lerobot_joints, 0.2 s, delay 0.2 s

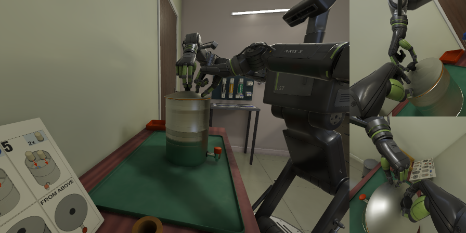R joints 107 46 -90 96 106 -64 -5, 513 -133 341, 0 0 -100, 58 82 0, 29, tips 14 25 124, 24 68 125, 6 71 125, -10 40 61, -21 40 55. L joints 84 33 -78 115 46 -45 47, 491 -62 315, 32 -39 -86, -56 66 -50, 4, tips 14 -33 125, 16 -60 125, 6 -44 75, -10 -40 66, -22 -39 60. Torso joints 470. Base. Camera 766 503 359, -28 -93 -23, -96 28 1
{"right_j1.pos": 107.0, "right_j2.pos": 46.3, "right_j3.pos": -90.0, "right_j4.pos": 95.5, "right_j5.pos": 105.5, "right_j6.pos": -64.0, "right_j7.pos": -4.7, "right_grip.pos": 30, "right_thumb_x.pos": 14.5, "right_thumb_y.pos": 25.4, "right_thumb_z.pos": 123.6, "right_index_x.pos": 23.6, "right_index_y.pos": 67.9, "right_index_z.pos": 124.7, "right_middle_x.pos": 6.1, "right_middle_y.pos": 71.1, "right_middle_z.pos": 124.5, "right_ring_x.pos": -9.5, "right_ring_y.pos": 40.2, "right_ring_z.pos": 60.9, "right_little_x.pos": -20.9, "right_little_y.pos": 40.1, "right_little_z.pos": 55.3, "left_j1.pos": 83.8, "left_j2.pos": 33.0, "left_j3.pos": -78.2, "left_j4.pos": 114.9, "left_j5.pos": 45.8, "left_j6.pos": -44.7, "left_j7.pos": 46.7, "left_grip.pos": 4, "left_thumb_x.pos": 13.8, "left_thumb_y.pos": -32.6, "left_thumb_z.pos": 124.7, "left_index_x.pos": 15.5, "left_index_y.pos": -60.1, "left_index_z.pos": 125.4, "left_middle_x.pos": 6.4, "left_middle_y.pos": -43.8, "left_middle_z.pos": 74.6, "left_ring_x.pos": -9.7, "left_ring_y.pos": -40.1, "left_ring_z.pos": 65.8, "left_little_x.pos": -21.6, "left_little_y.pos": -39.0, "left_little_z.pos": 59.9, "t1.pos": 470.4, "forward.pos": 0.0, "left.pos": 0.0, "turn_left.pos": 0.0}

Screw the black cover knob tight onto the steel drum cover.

{"right_j1.pos": 116.4, "right_j2.pos": 43.0, "right_j3.pos": -100.0, "right_j4.pos": 107.0, "right_j5.pos": 80.8, "right_j6.pos": -69.4, "right_j7.pos": 55.0, "right_grip.pos": 15, "right_thumb_x.pos": 16.5, "right_thumb_y.pos": 43.2, "right_thumb_z.pos": 119.5, "right_index_x.pos": 23.0, "right_index_y.pos": 61.9, "right_index_z.pos": 123.7, "right_middle_x.pos": 5.9, "right_middle_y.pos": 60.0, "right_middle_z.pos": 121.9, "right_ring_x.pos": -9.5, "right_ring_y.pos": 40.2, "right_ring_z.pos": 57.9, "right_little_x.pos": -21.2, "right_little_y.pos": 40.9, "right_little_z.pos": 52.0, "left_j1.pos": 83.5, "left_j2.pos": 32.8, "left_j3.pos": -78.3, "left_j4.pos": 114.8, "left_j5.pos": 45.4, "left_j6.pos": -44.5, "left_j7.pos": 46.9, "left_grip.pos": 6, "left_thumb_x.pos": 17.4, "left_thumb_y.pos": -31.2, "left_thumb_z.pos": 124.8, "left_index_x.pos": 15.2, "left_index_y.pos": -60.5, "left_index_z.pos": 125.5, "left_middle_x.pos": 6.4, "left_middle_y.pos": -43.6, "left_middle_z.pos": 74.2, "left_ring_x.pos": -9.8, "left_ring_y.pos": -40.1, "left_ring_z.pos": 65.9, "left_little_x.pos": -21.5, "left_little_y.pos": -39.0, "left_little_z.pos": 60.0, "t1.pos": 470.8, "forward.pos": 0.0, "left.pos": 0.0, "turn_left.pos": 0.0}
